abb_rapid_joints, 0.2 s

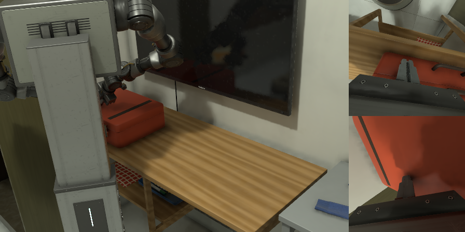R joints 46 26 -91 91 -13 -42 -14, 534 -52 899, 54 38 -76, -62 -43 -66, 0. L joints 39 12 -99 93 -29 -53 78, 336 -43 827, 25 -35 -91, 82 57 0, 5. Torso joints 938. Base. Camera -1388 -179 1727, 89 -11 -44, -16 -99 -7
T_ROB_R: MoveAbsJ [46.5,25.7,-90.9,91.2,-13.1,-42.3,-14.2], vmax, fine, tool0;
T_ROB_R: g_MoveTo 0.0;
T_ROB_L: MoveAbsJ [38.9,12.4,-98.8,93.1,-28.9,-52.5,77.5], vmax, fine, tool0;
T_ROB_L: g_MoveTo 5.2;
Set_torso [938.3];
Set_base [0.0,0.0,0.0];

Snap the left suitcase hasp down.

T_ROB_R: MoveAbsJ [46.3,25.1,-91.0,89.9,-13.6,-41.6,-14.0], vmax, fine, tool0;
T_ROB_L: MoveAbsJ [39.0,12.5,-98.7,93.1,-29.1,-52.4,77.6], vmax, fine, tool0;
T_ROB_L: g_MoveTo 0.0;
Set_base [-0.1,0.0,0.0];
